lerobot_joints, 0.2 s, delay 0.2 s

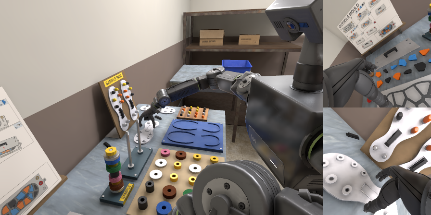R joints 42 84 -61 88 66 -37 32, 494 -539 30, 0 0 -100, 96 -28 0, 67, tips 13 0 105, 20 80 105, 5 79 105, -9 33 55, -18 33 50. L joints 132 84 -117 133 75 -74 52, 431 299 239, 0 0 -100, -100 0 0, 81, tips 13 10 103, 18 -89 104, 3 -90 105, -11 -90 102, -24 -88 86. Torso joints 679. Base. Camera 405 451 572, 0 -92 -40, -100 1 -3
{"right_j1.pos": 42.2, "right_j2.pos": 83.8, "right_j3.pos": -61.5, "right_j4.pos": 88.2, "right_j5.pos": 65.7, "right_j6.pos": -37.2, "right_j7.pos": 32.3, "right_grip.pos": 83, "right_thumb_x.pos": 12.6, "right_thumb_y.pos": -0.4, "right_thumb_z.pos": 104.9, "right_index_x.pos": 19.6, "right_index_y.pos": 79.7, "right_index_z.pos": 105.5, "right_middle_x.pos": 5.1, "right_middle_y.pos": 79.2, "right_middle_z.pos": 105.2, "right_ring_x.pos": -8.5, "right_ring_y.pos": 33.3, "right_ring_z.pos": 55.1, "right_little_x.pos": -18.1, "right_little_y.pos": 32.8, "right_little_z.pos": 50.5, "left_j1.pos": 132.3, "left_j2.pos": 83.5, "left_j3.pos": -117.1, "left_j4.pos": 133.1, "left_j5.pos": 74.9, "left_j6.pos": -73.7, "left_j7.pos": 51.6, "left_grip.pos": 100, "left_thumb_x.pos": 12.6, "left_thumb_y.pos": 10.4, "left_thumb_z.pos": 103.3, "left_index_x.pos": 17.7, "left_index_y.pos": -89.0, "left_index_z.pos": 104.3, "left_middle_x.pos": 3.3, "left_middle_y.pos": -89.5, "left_middle_z.pos": 105.2, "left_ring_x.pos": -10.5, "left_ring_y.pos": -90.1, "left_ring_z.pos": 102.1, "left_little_x.pos": -23.6, "left_little_y.pos": -87.9, "left_little_z.pos": 85.7, "t1.pos": 678.8, "forward.pos": 0.0, "left.pos": 0.0, "turn_left.pos": 0.0}

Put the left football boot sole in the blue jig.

{"right_j1.pos": 40.4, "right_j2.pos": 82.8, "right_j3.pos": -62.5, "right_j4.pos": 86.2, "right_j5.pos": 65.4, "right_j6.pos": -33.9, "right_j7.pos": 31.9, "right_grip.pos": 84, "right_thumb_x.pos": 12.3, "right_thumb_y.pos": -0.9, "right_thumb_z.pos": 104.7, "right_index_x.pos": 19.5, "right_index_y.pos": 79.5, "right_index_z.pos": 105.4, "right_middle_x.pos": 5.2, "right_middle_y.pos": 78.9, "right_middle_z.pos": 105.2, "right_ring_x.pos": -8.6, "right_ring_y.pos": 33.4, "right_ring_z.pos": 55.3, "right_little_x.pos": -17.4, "right_little_y.pos": 32.7, "right_little_z.pos": 50.4, "left_j1.pos": 132.3, "left_j2.pos": 83.6, "left_j3.pos": -117.1, "left_j4.pos": 133.1, "left_j5.pos": 74.9, "left_j6.pos": -73.7, "left_j7.pos": 51.6, "left_grip.pos": 100, "left_thumb_x.pos": 12.6, "left_thumb_y.pos": 10.4, "left_thumb_z.pos": 103.3, "left_index_x.pos": 17.7, "left_index_y.pos": -89.0, "left_index_z.pos": 104.2, "left_middle_x.pos": 3.3, "left_middle_y.pos": -89.5, "left_middle_z.pos": 105.2, "left_ring_x.pos": -10.5, "left_ring_y.pos": -90.1, "left_ring_z.pos": 102.1, "left_little_x.pos": -23.6, "left_little_y.pos": -87.9, "left_little_z.pos": 85.7, "t1.pos": 678.8, "forward.pos": 0.0, "left.pos": 0.0, "turn_left.pos": 0.0}
